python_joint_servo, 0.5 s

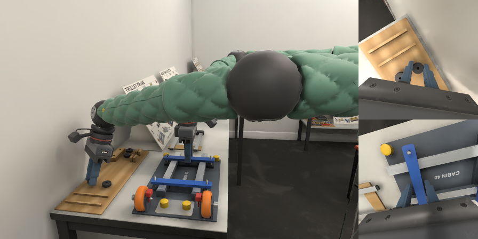R joints 92 20 -99 94 -90 81 74, 776 75 841, 0 0 -100, -1 100 0, 33. L joints 95 25 -111 62 82 -72 -94, 1058 243 827, 24 24 -94, 71 -70 0, 26. Torso joints 577. Base. Camera 645 860 1218, 19 -94 -29, -98 -19 -3
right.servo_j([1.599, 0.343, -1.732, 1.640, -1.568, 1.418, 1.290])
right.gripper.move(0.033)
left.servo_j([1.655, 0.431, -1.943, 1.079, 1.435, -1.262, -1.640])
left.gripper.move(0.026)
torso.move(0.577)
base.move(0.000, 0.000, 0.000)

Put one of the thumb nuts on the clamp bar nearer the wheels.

right.servo_j([1.617, 0.333, -1.707, 1.559, -1.535, 1.447, 0.873])
right.gripper.move(0.037)
left.servo_j([1.745, 0.535, -1.974, 1.387, 1.479, -1.491, -0.943])
left.gripper.move(0.000)
torso.move(0.578)
